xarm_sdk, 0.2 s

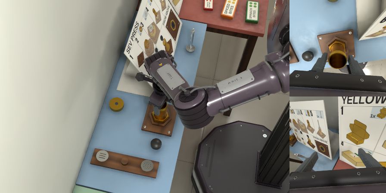R 462 -483 208, 54 54 -65, 52 -82 -25, 110. L 442 134 103, 0 -1 -100, -28 -96 1, 56. Camera 329 955 1500, 11 -52 -85, -97 -22 1
right.set_servo_cartesian([462.0, -482.9, 207.6, -158.8, -46.0, 16.6])
right.set_gripper_position(850)
left.set_servo_cartesian([442.3, 133.9, 103.3, 179.3, 0.0, -16.0])
left.set_gripper_position(436)

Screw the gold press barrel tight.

right.set_servo_cartesian([462.0, -482.9, 207.7, -158.8, -46.0, 16.6])
left.set_servo_cartesian([443.1, 134.0, 102.7, 179.4, 0.1, 10.0])
